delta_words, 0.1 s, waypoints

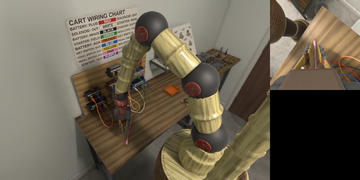R -58 834 569, 5 98 -20, -98 9 18, 21. Camera 1833, 1 65 76, 100 -1 0

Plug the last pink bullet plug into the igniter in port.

R down 7 near 9 ccw 4
